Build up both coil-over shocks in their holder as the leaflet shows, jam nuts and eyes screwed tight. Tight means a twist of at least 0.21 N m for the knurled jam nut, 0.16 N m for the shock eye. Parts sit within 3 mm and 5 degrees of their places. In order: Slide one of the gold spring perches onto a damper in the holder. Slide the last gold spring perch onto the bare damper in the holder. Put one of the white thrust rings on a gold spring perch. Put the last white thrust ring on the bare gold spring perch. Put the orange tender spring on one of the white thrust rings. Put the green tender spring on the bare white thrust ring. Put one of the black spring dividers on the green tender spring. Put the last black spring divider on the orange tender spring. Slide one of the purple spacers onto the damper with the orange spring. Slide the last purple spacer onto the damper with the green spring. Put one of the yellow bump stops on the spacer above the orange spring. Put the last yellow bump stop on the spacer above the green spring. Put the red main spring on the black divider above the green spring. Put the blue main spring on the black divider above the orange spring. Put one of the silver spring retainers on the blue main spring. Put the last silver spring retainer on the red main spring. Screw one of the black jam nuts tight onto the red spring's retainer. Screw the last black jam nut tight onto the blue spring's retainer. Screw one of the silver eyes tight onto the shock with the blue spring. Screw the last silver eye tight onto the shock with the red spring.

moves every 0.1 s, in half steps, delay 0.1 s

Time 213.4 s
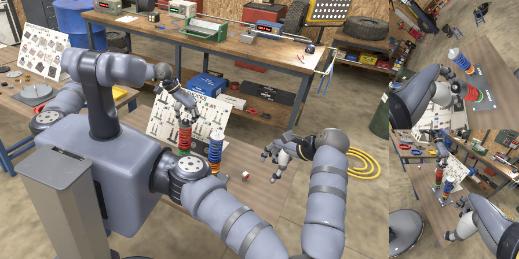C536 R561637394467594496488500599049t515504624i515590625m506544574r490540566l478539560e554619304 L497658482499600500402499518034t515478625i524428625m507428625r490459557l478460552e396621494

L498500498500416500500t500501500l500501505e497470496
L502500500500414500500m500499500r500500502e520486498
L502500500500408500500r500500502l500500503
L502498500502404500500r500500502
L502498500502400500500r500500502l501500502
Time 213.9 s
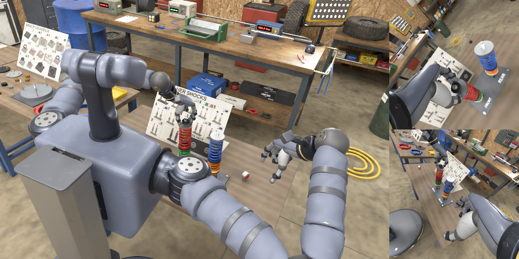C536 R561637394467594496488500599049t515504624i515590625m506544574r490540566l478539560e554619304 L497658482500600499421499439036t515478625i524428625m507428625r490459562l478461557e398613493

L500500500500398500500r500500502e588462482
L500500500500398502500t500494500i500505500m500505500r500501503
L500500500500400502500l500500501e594468469
L500500500500448502500t500495500i500505500m500505500
L500498500500532502500t500498499i500501500m499500500
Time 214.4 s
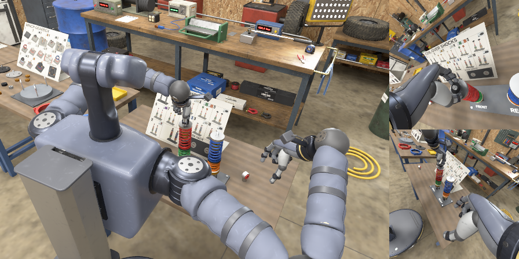C536 R561637394467594496488500599049t515504624i515590625m506544574r490540566l478539560e554619304 L497658482501600500499500400027t515475625i524433625m507432625r490460566l479461560e422603487

L496500501498588502500t501492498i499502499m500502499r500500499l500500499e426504519
L494500501498606500500t501486496i499505498m500506497r500500497l501500497
L496500501500608500500t500483496i499507498m500507498
L498500502500604500500t498484496i499509498r500500497l501499497e417532513
L498500502500598500500r500500497
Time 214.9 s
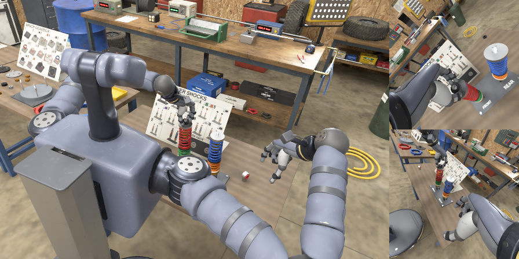C536 R561637394467594496488500599049t515504624i515590625m506544574r490540566l478539560e554619304 L497658481499600500425500434024t517472624i524433625m506432625r490460563l479461557e404607492

L498500502500592498500m500507498r500500497l501500498
L499500504498588498500r500500497l500500498
L499500504498584500500
L500500502498584500500i499508498r500499497l500500498e513532504
L500500502498588500500
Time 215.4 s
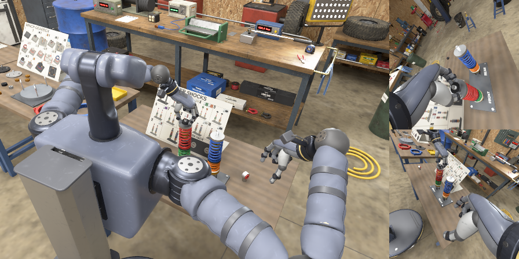C536 R561637394467594496488500599049t515504624i515590625m506544574r490540566l478539560e554619304 L497658482499600501401499512024t516472624i524433625m506432625r490460559l479460554e394616493

L500500502498594500500t498486496l500499498e549532501
L500500502498602500500
L500500502498608500500t498487496r499499499
Re500500500 L500498502498610500500t499490497i499506498m500505498e601506484
L502498500498612500500t500497499i500502499m500502499r501500500
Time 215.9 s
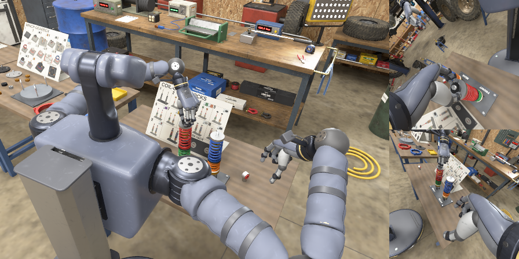C536 R561637394467594496488500599049t515504624i515590625m506544574r490540566l478539560e554619304 L497658482500600501451499587024t515472624i524433625m506432625r490459557l478459552e410624493

L502498500498604500500t500501500i500499500m500499500r501501501e604484469
L502498498498564500500t500502500i500498500m500498500
L500498498498524502500t500503500i500497500m500497500
Lt500503500i500496500m500497500
L498498498500500500500i500498500
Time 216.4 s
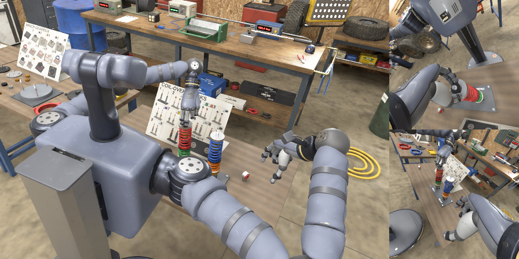C536 R561637394467594496488500599049t515504624i515590625m506544574r490540566l478539560e554619304 L497658482500600500510500600031t516476624i524430625m507429625r491460557l478459552e429622488

Lt499502500i500499500r500501502l500501502
Lr499500504l500501505
L500500500500492500500r499501504e492494503
L500502502500454500500r499499505e456496516
L498502502500412500500l500500502
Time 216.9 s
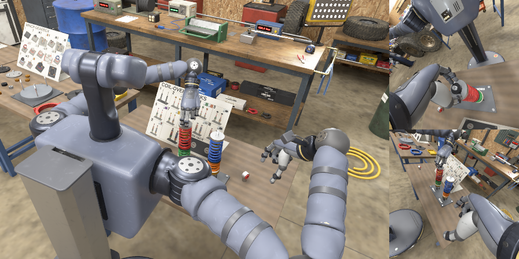C536 R561637394467594496488500599049t515504624i515590625m506544574r490540566l478539560e554619304 L497658482500600501502499600035t515478624i524428625m507428625r490460562l478460556e428622488

L496502501500394500500r500499503
L496500501500390498500r500500502l500500502e392492519
L500500500500392498500
L502500498500396498500l501500501
L502500498500404498500e434444496
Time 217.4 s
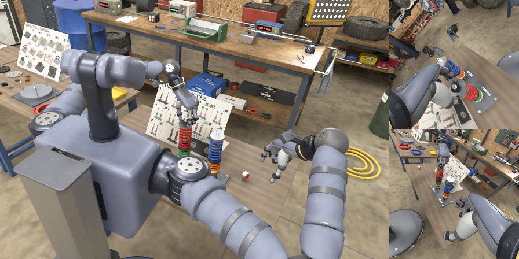C536 R560637394467594496488500599049t515504624i515590625m506544574r490540566l478539560e554620304 L497658482499600501418499557035t515478624i524428625m507428625r490460566l478460559e403620494

L500500498500412498500
L498500500500418498500
L500500500500420498500
L500500498500422500500
L500500498500418500500e526494499
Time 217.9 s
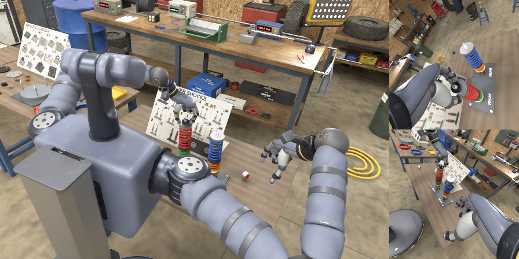C536 R560637394467594496488500599049t515504624i515590625m506544574r490540566l478539560e554619304 L497659482500600500402500479035t515478624i524428625m507428625r490460566l479460559e394605491

L500500500500406500500e550522505
L502500502500396500500
L502500502500392500500
L502500500500390500500t500495500i500504500m500504500l500500501
L502500498500390502500e601484474
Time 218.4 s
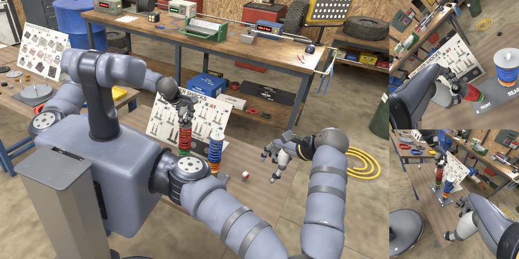C536 R561637394467594496488500599049t515504624i515590625m506544574r490540566l478539560e554619304 L497659482501600499459500409035t515478624i524428625m507428625r490460566l479461559e408603490

L500500498500424502500i500504500m500505500
L500500500500508502500t500499500i500499500m499500500
L498500500498580502500t501494499i499501500m500502500r500500499l500500499
L494500501498606500500t501487497i499504499m500505498r500500497l500500497e407514523
L494500501500608500500t501484495i499507498m500507497l501500497
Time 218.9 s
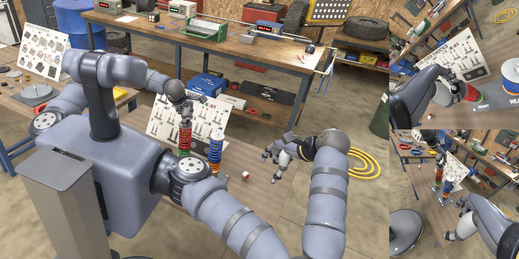C536 R561637394467594496488500599049t515504624i515590625m506544574r490540566l478539560e554619304 L497658482500600499461499408027t516474624i523432625m506432625r490460565l478460559e415602489

L498500500500604500500r500500497
L500500502500598500500t498485496i499509498m500508497r500500497l501499498e430524508
L500500502500590498500l501500498
L498498502498584498500i499508499m500508498r500500497l500500498
L500498502498582498500l500500498
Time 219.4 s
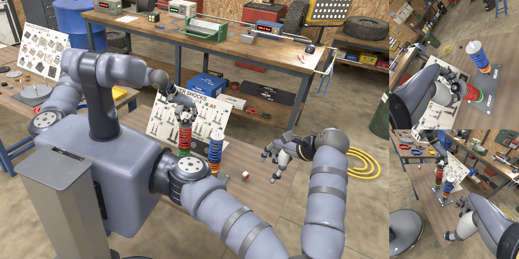C536 R561637394467594496488500599049t515504624i515590625m506544574r490540566l478539560e554619304 L497659482499600500403499475024t516472624i524433625m506433625r490460561l479460555e395608492

L500500502498584498500r500499497l500500498
L500500500498586500500e528562507
L500500500500592500500t500486496i499507498r500499498l500499498
L500500502498600500500
L500500500498604500500
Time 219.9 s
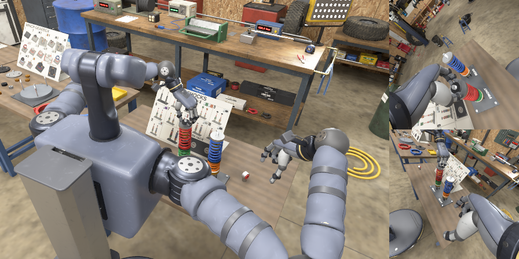C536 R561637394467594496488500599049t515504624i515590625m506544574r490540566l478539560e554619304 L497658482499600500422499563024t516472624i524433625m506433625r490459557l478459552e403624494

L500500500500608500500t499487496m500507497r500499499
L500500500500610500500t500494499i500503499m500504499e604496479
L500500498498610500500t501500500i500499500m500500501r500500501e602474470
L500500498500552500500t500501500i500498500m500498500r500501501e546468486
L500500500500462502500t500502500i500497500m500497500
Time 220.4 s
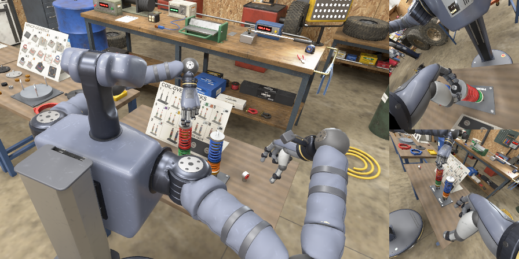C536 R561637394467594496488500599049t515504624i515590625m506544574r490540566l478539560e554619304 L497658482500600500498500600027t517475624i524433625m506432626r490458557l478459551e425623490

L496502501500406502500t499502499i500496500m500495499
L494502501500392500500t499502500m500497500
L498500500500390498500t500502500
L502500500500392498500t500501500
L504500499500400500500i500499500e431462500
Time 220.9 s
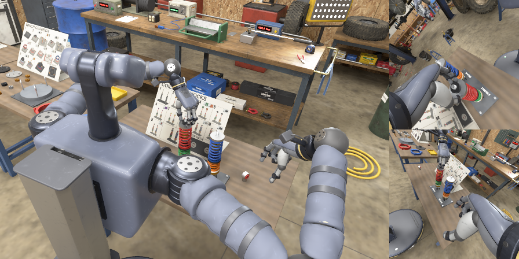C536 R560637394467594496488500599049t515504624i515590625m506544574r490540566l478539560e554619304 L497659482499600500422499563034t516477624i524429625m506428625r490459557l478459551e405622494

L502500500500410498500
L498500500502416498500
L498500498500418500500
L500502498500420500500e505462493
L502502498500418500500e522496500
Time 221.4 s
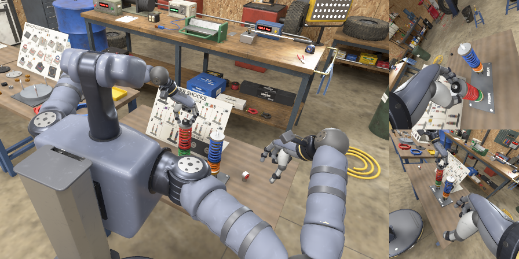C536 R560637394467594496488500599049t515504624i515590625m506544574r490540566l478539560e554619304 L497659482499600500401499485034t516477624i524428625m506428625r490459557l478459551e394610493

L502502500500408500500e543508502
L500500502500398500500
L500500502500392500500
L502500500500390500500t499497500i500503500m500504500r500501509l501502508
L502502500500390502500t499496500i500504500m500505500e603480475
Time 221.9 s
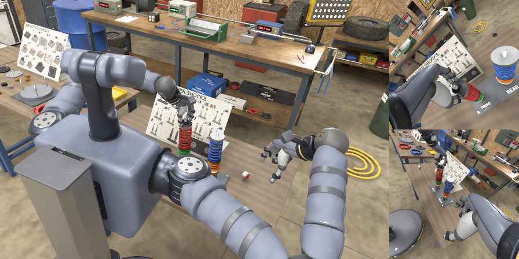C536 R560637394467594496488500599049t515504624i515590625m506544574r490540566l478539560e554619304 L497658482501600499453500412034t516477624i524428625m506428625r490459558l478459552e407607492

L500502500500396502500i500504500m500505500e596466467
L500500498500436502500t501502500i500504500m500503500e558466473
L500500500500478502500t502497500i499500500m500501500
Lt502490498i499502499m500504498r500500498l500500498
Lt502483496i499505498m500506497r500500497
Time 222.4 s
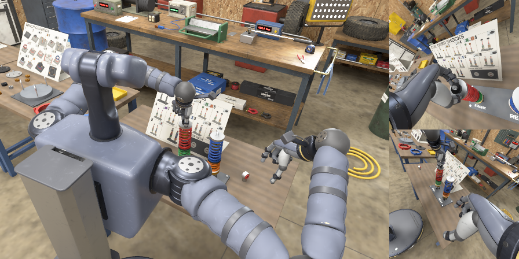C536 R561637394467594496488500599049t515504624i515590625m506544574r490540566l478539560e554619304 L497658482501600500511500401028t515476624i523433625m506433625r490460566l479461559e425601486

Lt501484496i500506499m500506498r500500497l501500497
L500500500500516500500t501484496i499507499m500507498r500500497
L498500502498560500500t500486497i499506499m500506499r500500497l501500497
L498500502498596500500m500506498r500500497e415506523
L498500500500608500500r500500497l500500498
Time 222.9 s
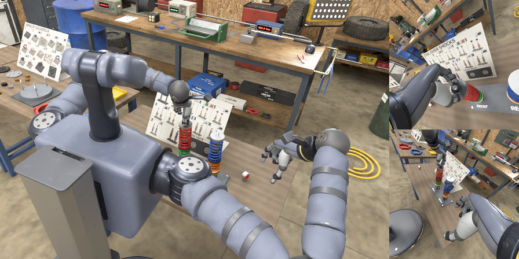C536 R561637394467594496488500599049t515504624i515590625m506544574r490540566l478539560e554619304 L497659482500600499481499402024t515474624i523434625m506434625r491460561l480461555e420601488

L498500500500608500500t501484495i499506498m499507497r500500497l500500498
L500502500500602500500t500485496i499507498l500499498e417528515
L500500500500596498500m500507498r499499498e432516506
L498500500498590498500
L500500500498584498500
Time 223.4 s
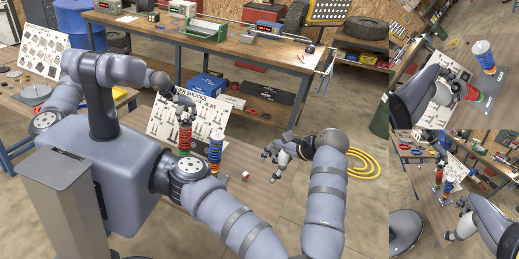C536 R561637394467594496488500599049t515504624i515590625m506544574r490540566l478539560e554619304 L497659482499600500408499460024t516473624i523433625m506434625r490460557l479460552e398606492

L500500500500582498500r500499499l500499499
L500500500500584500500
L500500500500584500500e526562508
L500500498498590500500r500498499l500499499
L498500500498600500500
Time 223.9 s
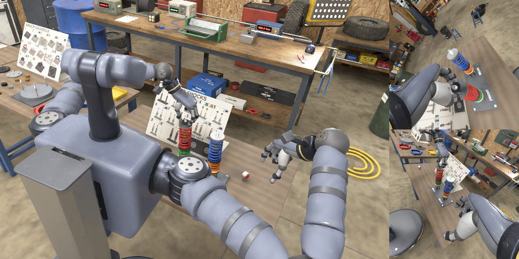C536 R561637394467594496488500599049t515504624i515590625m506544574r490540566l478539560e554619304 L497659482500600500407499537024t516473624i523433625m506434625r490459556l479459551e396619494

L498500498500606500500
L500500498500608500500t500487496
L498500498500610500500t500494499i500503500m500504499e604496479
Re498494498 L498500498500610500500t501500500i500499500m500499500e603472472
L498502498502552502500t500501500i500498500m500498500e548472485
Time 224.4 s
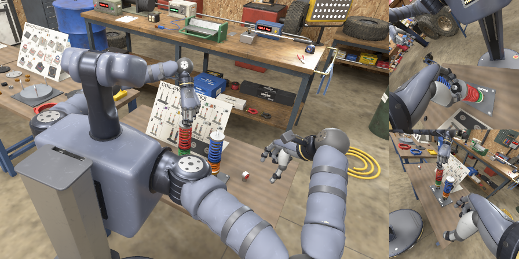C536 R561637394467594496488500599049t515504624i515590625m506544574r490540566l478539560e554619304 L497659482500600499483501599025t515474624i523433625m506433625r490457556l478458550e419626491

L498502500502462502500t500502500i500497500m500497500
L496502503502408500500t499502500i500496500m500496500
L494502503500390500500i500498500
L496502501500388498500t500501500m500497500e393488515
L502502500500392498500
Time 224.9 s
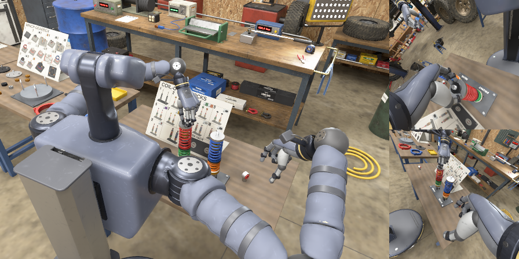C536 R560637394467594496488500599049t515504624i515590625m506544574r490540566l478539560e554619304 L497659482499600500437499578032t515477624i523429625m506429625r490457556l478458550e411623493

L502502500500398498500
L500502500500408498500i500499500
L498502500500416498500
L500502500500418500500
L500502500500420500500m500500501e503464495
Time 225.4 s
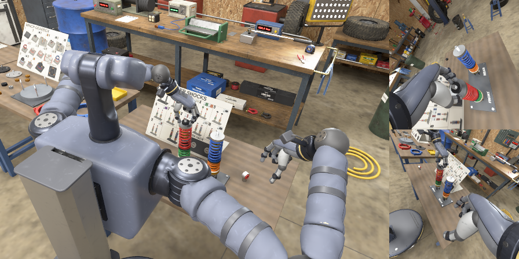C536 R560637394467594496488500599049t515504624i515590625m506544574r490540566l478539560e554619304 L497659482500600499400500500034t515477624i523429625m506428625r490457556l478458550e394613493

L500502498500418500500e523500502
L500502500500408500500e545506502
L500502502500398500500
L502502500500392502500i500501500m500500501
L502502500500390502500t500496500i500503500m500504500r500503510l501503509e598476482
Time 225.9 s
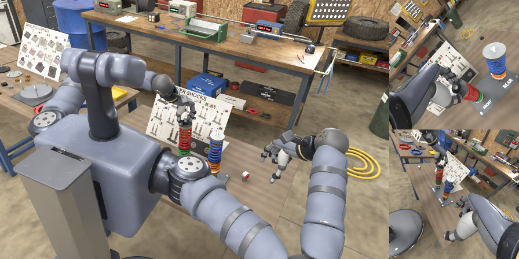C536 R560637394467594496488500599049t515504624i515590625m506544574r490540566l478539560e554618303 L497658482501600499436500423034t515477624i523429625m506428625r490457556l478458550e402609492

L500504500500390502500t500495500i500504500m500505500e601476474
L498502498500406502500t500495500m500505500e586466468
L500502498500482502500t502499500i500499500m500501500e520470486
L500504500498564502500t503493499i500501500m500502499r500499500
L498504500498602502500t503487497i500505499m500505498r500500497l500500498
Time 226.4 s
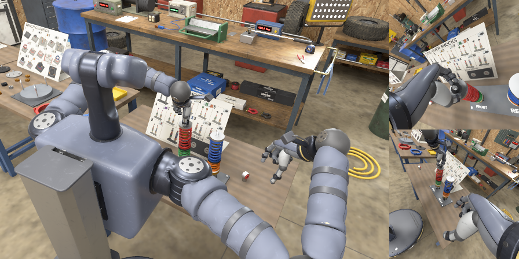C536 R561637394467594496488500599049t515504624i515590625m506544574r490540566l478539560e554618304 L497658482500600500487500401028t514475624i523431625m506432626r490460566l479461559e421601487

L496502503500610500500t501483495i499507498m500507497
L498502502500608500500t498485495m500507497r500500497l501500497
L500502502500604500500t497484495i499508498m500508497r500500497
L500502502498596500500t496485496r500500497l501499497
L498502502498590498500r500500497
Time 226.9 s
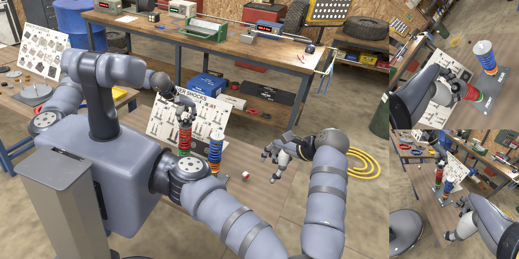C536 R561637394467594496488500599049t515504624i515590625m506544574r490540566l478539560e554618303 L497659482499600500410499457024t516472624i524433625m506433625r490460561l480461556e398609492

L498502502498586498500i499507499r500500497l500500498
L500502502500586498500r500499497l500500498
L500502500500586498500e517526503
L500502500498590500500
L500502502498600500500m500509497r499499499l500499499
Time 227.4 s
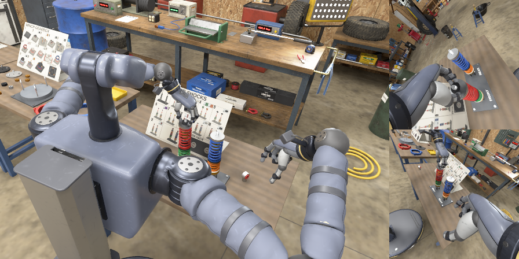C536 R560637394467594496488500599049t515504624i515590625m506544574r490540566l478539560e554618303 L497659482500600501407499536024t515472624i524433625m506433625r491459557l479460552e396618494

L500502500498606500500
L500502500500610500500t497485495r499499499e596516489
Re502504502 L500502500500612500500t499493498i500503499m500504499
L500502500498612500500t501500500i500499500m500501500r501500500e607488471
L500502500498588500500t501501500i500498500m500498500
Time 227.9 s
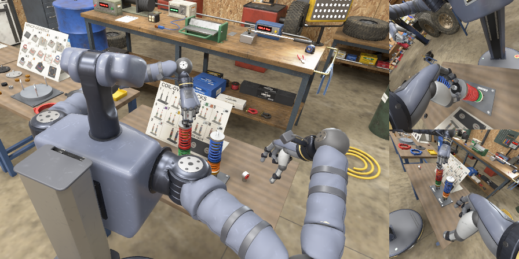C536 R561637394467594496488500599049t515504624i515590625m506544574r490540566l478539560e554618304 L497659482500600501480499598025t514473624i524433625m506433625r490458556l479459552e418624492

L500502498498544500500t500502500i500497500m500497500e540486485
Lt498503500i500496500m500496500
Lt498503500m500496500
Li500497500
L502502500500476500500t499503500m500497500
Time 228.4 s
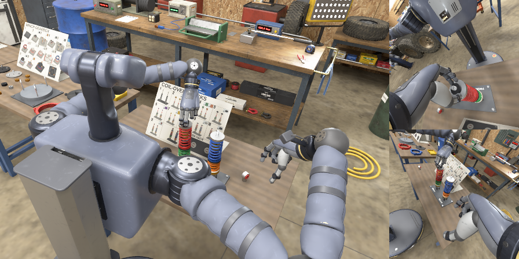C536 R560637394467594496488500599049t515504624i515590625m506544574r490540566l478539560e554619304 L497659482500600501510499600032t515476624i524429625m506429625r491459557l479459552e429621488

L502502500500430500500i500498500
L498502502498400498500e406506529
L496502503498390498500i500498501
L500502500500390498500t500499500m500500501
L502502500500392498500e408474506
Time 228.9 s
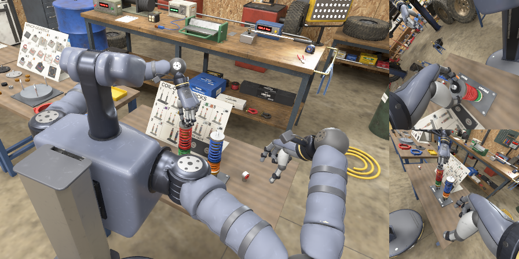C536 R560637394467594496488500599049t515504624i515590625m506544574r490540566l478539560e554619304 L496659482499600501438499579036t514478624i524428625m506426625r491459557l479459552e411622493

L504502499500400498500m500501501e427450499
L502502500500410498500e450440493
L500504500500416498500
L500504500500418498500e485438486
L500504500500420498500
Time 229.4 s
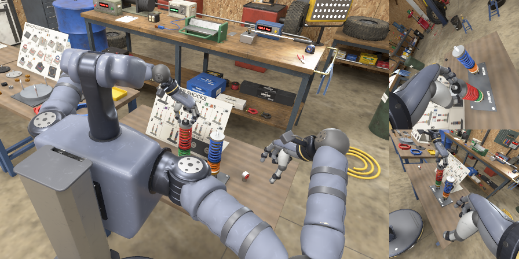C536 R560637394467594496488500599049t515504624i515590625m506544574r490540566l478539560e554619304 L497658482499600500400499502035t515477624i524427625m506427625r491459557l479459552e394609492

L500504500500420500500e517474495
L500504502498410502500m500500499e538516505
L500504502498400500500i499500500e562516503
L500502502500394500500
L502502502500390502500t500499500i500502500m500502500r499501507l500502506
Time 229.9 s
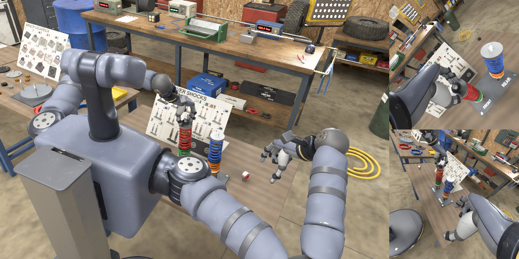C536 R560637394467594496488500599049t515504624i515590625m506544574r490540566l478539560e554619304 L497659482501600499433500426035t515477624i523427625m506428625r491459557l479459552e401604491

L502502500500388502500t500496500i501504500m500504501r499501510l500502508e605478475
L500502498500396502500i501504500
L500502498500466502500t501501500i500504500m500504500
L500502500500552502500t502498500i500501500m500501500e459504511
L496502501498598502500t502492498i499503499m500502499r500500498l500499499
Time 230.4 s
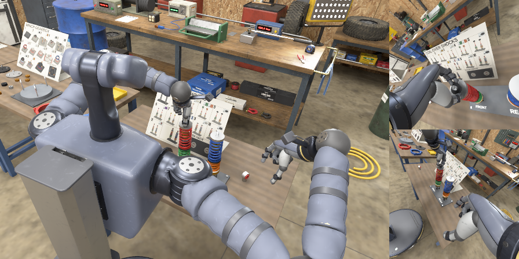C536 R561637394467594496488500599049t515504624i515590625m506544574r490540566l478539560e554619304 L498659482501600500490500401028t514476624i524433625m506432625r490460566l478461559e421601487

L494502499498608502500t501485497i499505499m500505498r500500497l501500497e404518521
L496502501500606500500t499484496i499506499m500506498r500500497l501499497
L500502500500602500500t499485496i499508498m500507498r500500497e423522510
L500502500500594500500i499510498r500500497l501499498
L500502500498588500500t499485496r500500497l500500498
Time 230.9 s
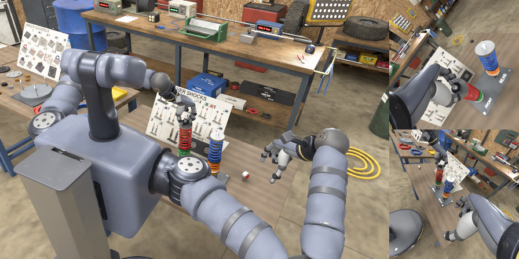C536 R561637394467594496488500599049t515504624i515590625m506544574r490540566l478539560e554619304 L497659482499600500412500452024t517472624i523432625m506433625r490460562l479460556e399605492

L500502500498584500500i499509498r500500497l500500498
L500502500498582498500
L500502500498584498500r500499497l500499498e512560508
L500502500498586500500
L500502500500594500500
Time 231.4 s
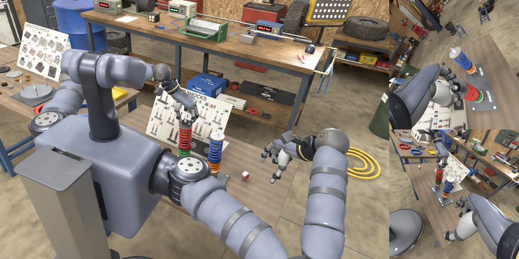C536 R561637394467594496488500599049t515504624i515590625m506544574r490540566l478539560e554620304 L497659482500600500404500528024t517473624i523433625m506434625r490459558l478459553e395617493

L500502500500602500500r500499498l500499498
L500502498498608502500
L498502498498610502500t499489497i500506498m500505498r500499499l500500499
L498502498500612500500t500496499i500502499m500502499r500500501l500500501e605494475
L498502498500598500500t501501500i500499500m500499500r500501501e591472474
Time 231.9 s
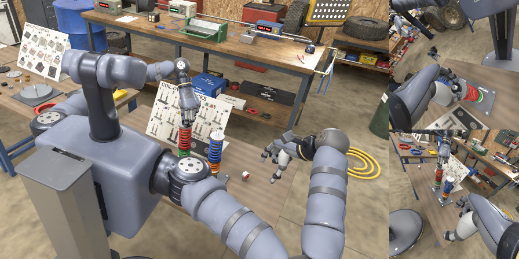C536 R561637394467594496488500599049t515504624i515590625m506544574r490540566l478539560e554620304 L497659482500600500470500595024t517473624i524433625m506433625r490458556l478458551e416625492

L498502498500518500500t500502500i500497500m500498500l500500501e513476496
L498502500500436500500t499503500i500496501m500497500
L496502503498398500500m500496500
L498502502498390498500t501501500i500496501
L502502500500390498500i500496500
